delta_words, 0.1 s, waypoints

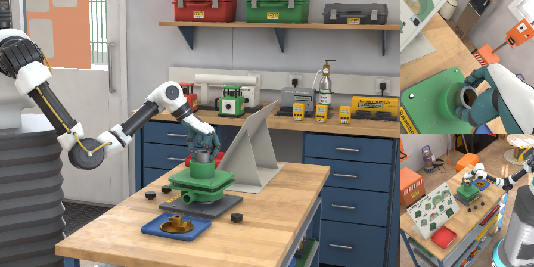R 10 449 1818, -1 100 0, 100 1 -2, 37, tips 15 21 124, 24 72 126, 6 74 126, -10 43 56, -22 42 51. Base. Camera 615, 0 20 98, 100 -1 0

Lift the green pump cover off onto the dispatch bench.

R right 3 up 47 near 8 tipaway 1 tipright 1 close 14t503535488i498482495m499481494r500500500l500500500 B500500500
